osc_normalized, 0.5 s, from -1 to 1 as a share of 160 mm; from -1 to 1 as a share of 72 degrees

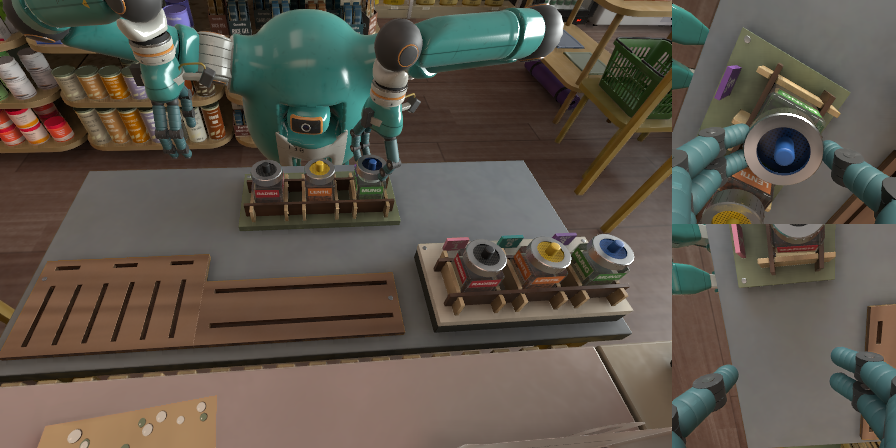R 371 -248 183, -1 1 -100, 100 -5 -1, 74, tips 0 -46 145, 12 45 147, -12 45 147. L 404 110 124, 0 -5 -100, 90 43 -2, 54, tips 0 36 145, 12 -35 146, -12 -34 146. Base. Camera 941 -35 595, -63 9 -77, 10 99 4

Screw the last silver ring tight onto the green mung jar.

[0.000, 0.000, 0.000, 0.000, 0.000, 0.000, -0.18, 0.000, 0.000, 0.000, 0.000, 0.000, 0.000, 0.000, 0.000, 0.000, 0.001, 0.001, -0.025, 0.023, 0.011, 0.000, 0.39, 0.000, 0.000, 0.000, 0.000, 0.000, 0.000, 0.000, 0.000, 0.000, 0.000, 0.000, 0.000]
